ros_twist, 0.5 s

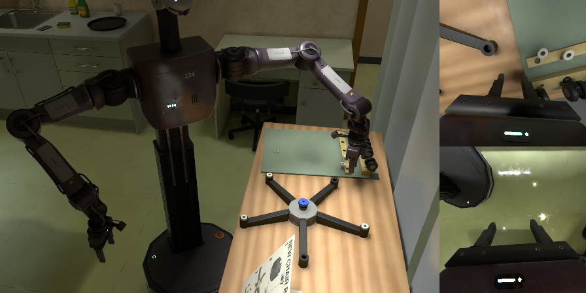R 286 -380 2, 0 0 -100, 86 -50 0, 75. L 335 648 84, 4 3 -100, -62 78 0, 38. Base. Camera 1352 -314 1127, -77 28 -58, 37 93 -4

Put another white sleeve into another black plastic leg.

right_twist: {linear: {x: 0.000, y: 0.000, z: 0.000}, angular: {x: 0.00, y: 0.00, z: 0.00}}
right_gripper: {position: 0.075}
left_twist: {linear: {x: -0.185, y: 0.097, z: 0.000}, angular: {x: -0.04, y: 0.05, z: 0.11}}
left_gripper: {position: 0.038}
cmd_vel: {linear: {x: 0.000, y: 0.000}, angular: {z: 0.000}}
